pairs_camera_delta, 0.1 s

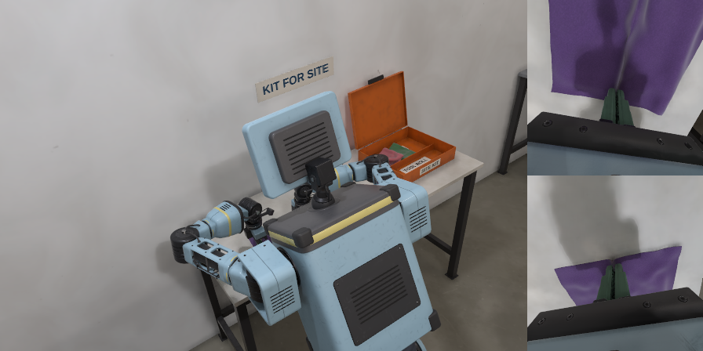R 169 220 1755, 7 84 54, 44 46 -77, 3. L -15 291 1696, 18 79 58, 42 47 -77, 2. Base. Camera 1213, -13 -82 -56

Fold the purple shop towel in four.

R: position x=-4 y=-19 z=-9 rotation rx=+0.0 ry=+0.0 rz=+0.0 grip=+3 | L: position x=-4 y=-18 z=-9 rotation rx=-0.1 ry=+0.0 rz=+0.0 grip=-2 | base forward=+0 left=+0 turn_left=+0.0
